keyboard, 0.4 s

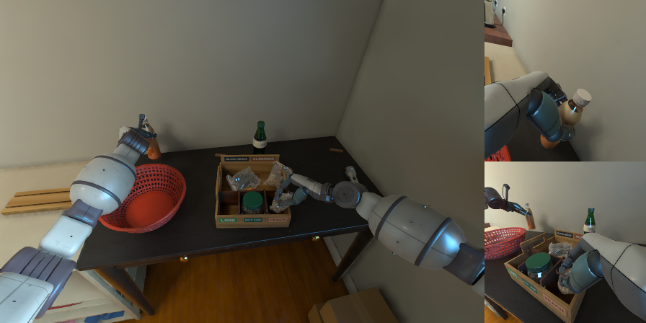R 145 665 526, -61 79 -3, -29 -19 94, 8, tips 21 44 153, 31 66 155, 6 79 154. L -444 579 834, 21 55 81, 97 -1 -24, 51, tips 20 -16 153, 30 -87 155, 6 -87 154. Base. Head 8 42. Camera 1533, 0 67 74, 100 0 0

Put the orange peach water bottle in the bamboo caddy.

R> d23 r10 s2 k1 e2 j2 x8 L> r54 x15
